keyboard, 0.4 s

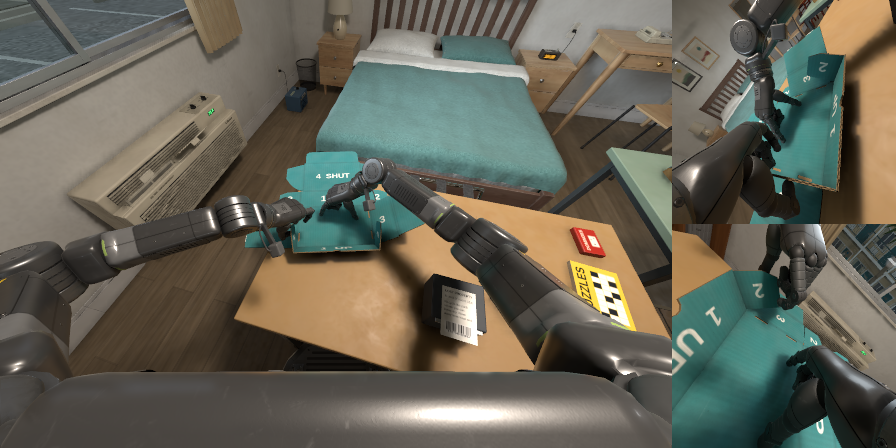R 6 598 455, -2 100 1, -99 -2 13, 73, tips 15 -15 122, 15 103 124, 6 43 74, -10 40 66, -22 39 60. L -111 543 366, 2 98 18, -74 14 -66, 27, tips 15 -17 107, 16 -77 108, 7 -43 74, -10 -40 66, -22 -39 59. Base. Head 0 54. Camera 1410, 0 82 57, 100 0 0

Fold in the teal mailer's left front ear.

R> x15 thumb 0 2 0 L> d49 f14 s13 k8 e11 j2 x1
